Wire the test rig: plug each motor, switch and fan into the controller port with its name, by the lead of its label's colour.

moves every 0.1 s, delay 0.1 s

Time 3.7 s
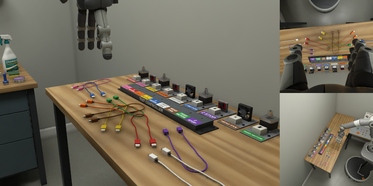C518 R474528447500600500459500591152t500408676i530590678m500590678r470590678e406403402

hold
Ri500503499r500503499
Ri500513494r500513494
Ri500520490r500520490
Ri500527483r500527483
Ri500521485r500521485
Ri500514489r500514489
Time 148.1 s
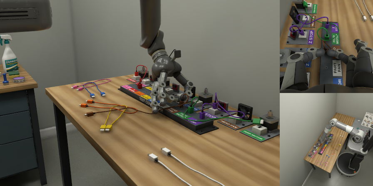C518 R540581474536571439414499449005t500483660i530595676m500511659r470595676e503448467

hold
R497512495
R498515494
R497516494499501502500
hold
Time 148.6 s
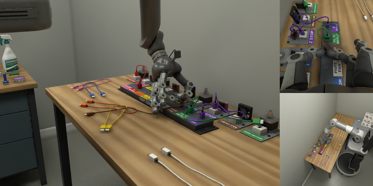C518 R540581474536570439414500449005t500483659i530595676m500511658r470595676e503448467

R496512496
R495508497e503506497
R496507497
R496507497
hold
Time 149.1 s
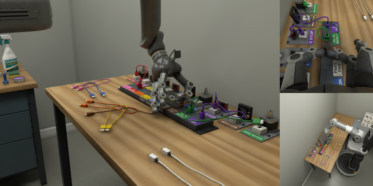C518 R540581474536570439414499449004t500483659i530595676m500511658r470595676e503448466

hold
R496503497t500526481i500499500m500466474r500499501
R495499498t500523484i500498500m500470479r500498501
R496496498t500520486m500474482
R497495498t500519487m500477484r500499500
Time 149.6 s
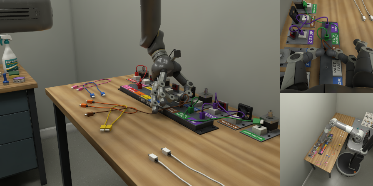C518 R539580474535570438414499449004t500482661i530593677m500509659r470594677e503447466

R499493498t500519488i500501500m500480488
R501492497t500515492m500484491
R502491497t500514492i500501500m500485491r500501500
R502491497m500484491
R501494498
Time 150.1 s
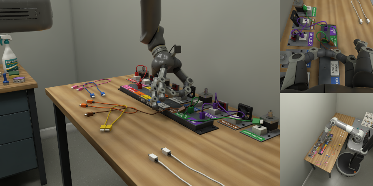C518 R539576473535571438414498449000t500487658i530594677m500504657r470594677e503443465

Rm500485492
Rt500512492
R500500500t500509494i500493503m500490495r500495502
R500497499501497503500t500506495i500498501m500494496r500499500
R500493498504493507500t500498497i500514493m500505500r500514492
R500492495506488513500t500490500i500523488m500515503r500529482
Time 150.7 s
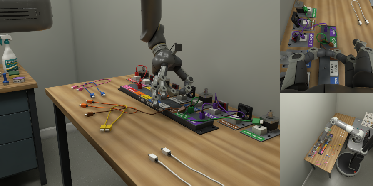C518 R539574473534571439415496448000t500487658i530591678m500505657r470592678e503441463

R500493492507484519500t500488501i500527483m500518504r500523486
R501495491508481523500t500491501i500520486m500513503r500515490
R502496490508480525500r500508494e515495438
R502497489509479526500t500499499i500505495m500501500r500506495e514504436
R503498488510479527500i500502498e511509437
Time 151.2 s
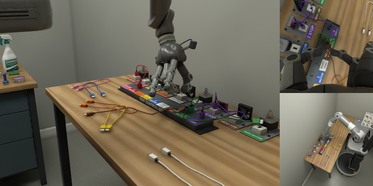C518 R539571469521588457440477424022t500476658i530623659m500522660r470621660e510433438

R504498488511480526500t500501500i500504497m500499500e509517439
R505498489513481525500i500503497e507525442
R505499490514482523500i500502498e504529449
R504500491514484521500i500501499
R503501493512487517500t500501500m500499500
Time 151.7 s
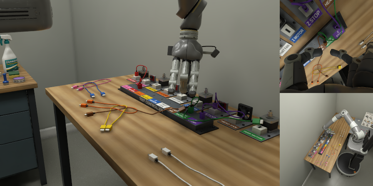C518 R541570464488597479485477404021t500477658i530624658m500521660r470624657e515443407

R503502495509490513500
R502504497505493509500
R501504499503496506500
hold
R500501500
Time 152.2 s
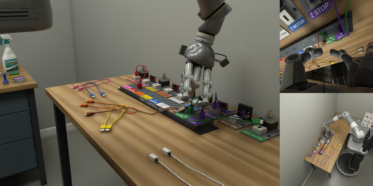C518 R542571462469594489506491401020t500477658i530624657m500520660r470624657e516455399

hold
hold
hold
R500507500
R499513501499500501500
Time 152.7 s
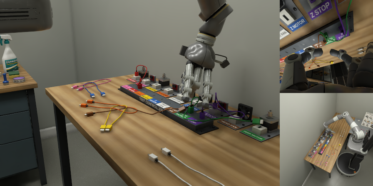C518 R542571462469594489506491401019t500477658i530624657m500520660r470624657e516455399

R499518501
R500518501
R500516500
R500513500
R500509500
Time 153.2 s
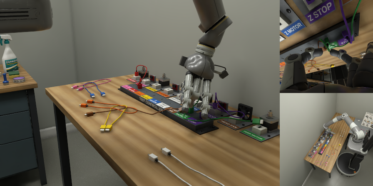C518 R542581462467594488507490401019t500477658i530624657m500520660r470624657e517462402

R500506500
hold
hold
Rt500503500m500496500
Rt500504500m500495500
Rt500504500m500495500
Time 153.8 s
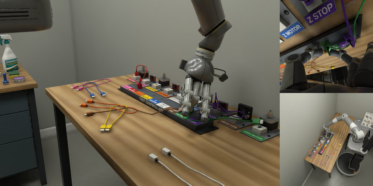C518 R542583462468594488506490401018t500478658i530624657m500520660r470624657e517463403

Rt500504500m500495500
Rt500503500m500495500
Rt500500499m500497498
Rt500505496i500495504m500490494r500495505
Rt500509494i500493506m500484490r500493506
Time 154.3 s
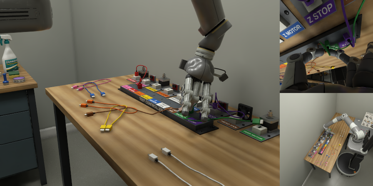C518 R542582462468594488506490401010t500481658i530624657m500515661r470624657e517463402

Rt500511493i500492506m500483489r500493506
R500496500t500513493i500492506m500482489r500492506
R500491500i500492506r500492506
R500485500i500492505r500492506
R499482500i500492505r500492505
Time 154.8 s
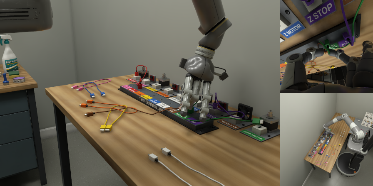C518 R542581462468594488506490401010t500481658i530613666m500514660r470614666e517461402

R500479500i500492505r500492505
R500480501i500492505r500494504
R500487501i500492505m500482490r500494503
R499496500500500501500i500492504r500496502
R500500500
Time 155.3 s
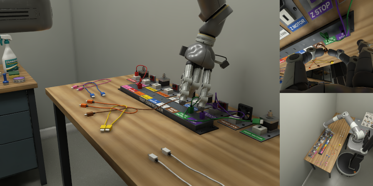C518 R542571462468594489506490401010t500481658i530601673m500514660r470603673e516454401

Rr500497501
hold
R500500500i500498501r500496501
Rr500496502
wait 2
R499498501498504495500
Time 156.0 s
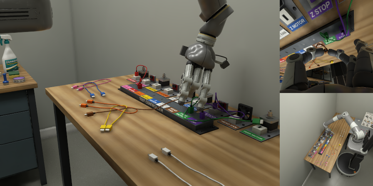C518 R542571462467594489506490401009t500481658i530594677m500514660r470595676e516455401

R498497502495509490500
R496497504490514485500
R494498507486518481500
R494498509483520479500
R494498510482520477500e494473558
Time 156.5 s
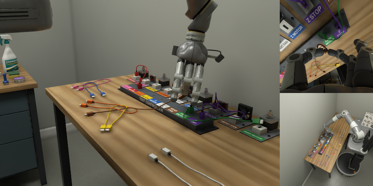C518 R540571464488597478478476405009t500481658i530594677m500514660r470594677e514439414

R494499510483520476500
R494499510484519474500
R496499510487518472500
R496500510490516471500
R498502508493514472500m500480489e482503556
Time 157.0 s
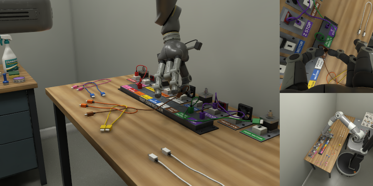C518 R538570468517587453437473427009t500481658i530594677m500514660r470594677e508432443

R500504507495511474500e483509549
R502507505497509479500e486514540
R503508505498507484500e490516530
R503507503498504490500
R502507501498502495500
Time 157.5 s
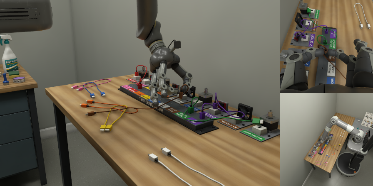C518 R539572472540570441418500443009t500481659i530594677m500514660r470594677e500436466

R501504501
hold
hold
hold
hold
R499505502501501501500
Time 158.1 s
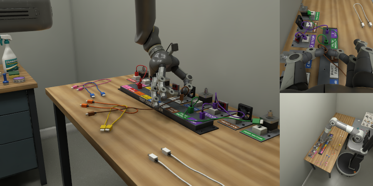C518 R540574472542567440417503445009t500481659i530594677m500514660r470594677e499440470

R497511504503501502500
R498512504502500502500
R499509502501500502500
R499506500
R500503500
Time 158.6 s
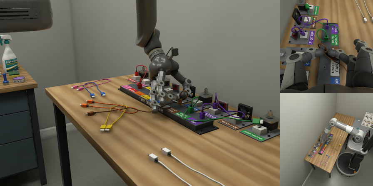C518 R539579474540570441416502446009t500481659i530594677m500514660r470594677e500443470

R500502500
R500502500
hold
R501501500
R500501500
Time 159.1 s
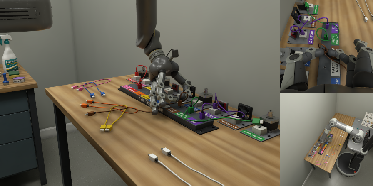C518 R539580474540570441416502446009t500481659i530594677m500514660r470594677e500444470

R499501499
R500502500
R500503500
hold
R500504499
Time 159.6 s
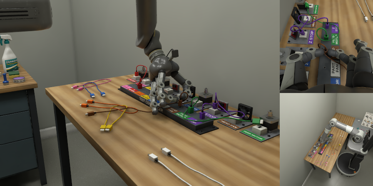C518 R539580474540570441416502446009t500481659i530594677m500514660r470594677e500444470

hold
hold
hold
R500505499t500516491i500502499m500479487r500502499
R501508498501499499500t500523485i500503498m500468476r500503498
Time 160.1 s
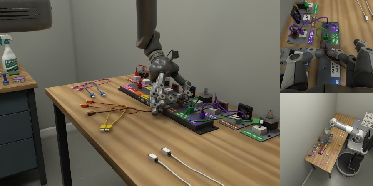C518 R539581473540570441416502446005t500482658i530594677m500511659r470594677e500444470

R500509498t500526481i500502499m500464470r500502499
R499508499t500528479m500463469r500500499
Rt500530477i500499501m500472479r500499501
Rt500528479i500498501m500471479r500498501
hold
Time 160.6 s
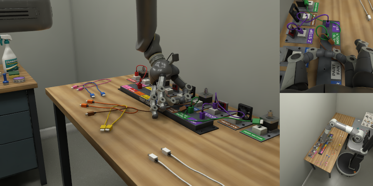C518 R539583473540570442417502445000t500485659i530596676m500503654r470596676e500446470

Rt500528478m500469475
Rm500468475
hold
R500500500500500500500
Rt500528478m500467474
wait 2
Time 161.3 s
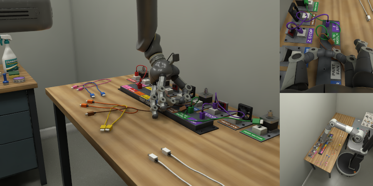C518 R539583473540571441417501445000t500487660i530595676m500503656r470595676e501446470

Rt500528477m500467473
hold
hold
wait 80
R500496500t500527478i500499500m500468474r500499501
R500492500t500525480m500470477
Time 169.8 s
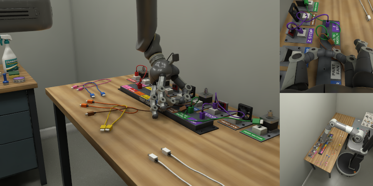C518 R539583473540571442417501445000t500487660i530595676m500503656r470595676e501446470

R500486500t500518486i500508496m500479486r500507497
R500482499502499500500t500503494i500520489m500499498r500517491
R501483495510495500500t500492499i500520489m500515504r500524484
R502487490519491499500t500491499i500520487m500518504r500521485e506459460
R501490487522489500500t500492500i500514489r500514489e503458457
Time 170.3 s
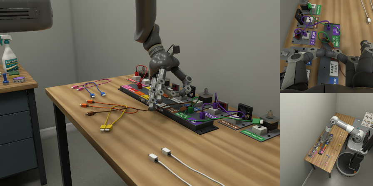C518 R540575472543576451420508441003t500483659i530613666m500510657r470614665e500436466

R500493488520489502500t500496499r500507494e501465460
R500494491518488503500t500499499m500501501
R501495491517487504500
R501496489517487506500r500503497
R502496489516485508500e504488440
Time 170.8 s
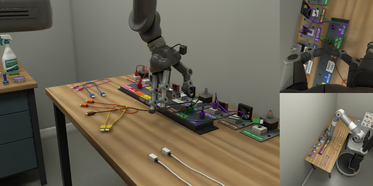C518 R540572467545589491433527431019t500477658i530624657m500520660r470622660e503419442

R503496490516481511500e500489439
R504496490514479514500e497492450
R505497491510481514500e496493478
R505498494507483514500
R505499498503483514500e497497529
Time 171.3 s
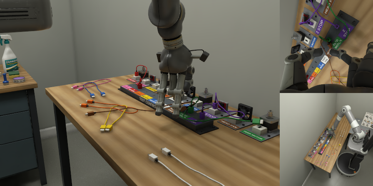C518 R541570463521595523452531418019t500477658i530624657m500520660r470622659e503413418

R505499499500484514500e499503537
R505499498496484516500e501510542
R505499499493483517500e504517543
R504501501489483517500e505524544
R504502503486483516500e506531544
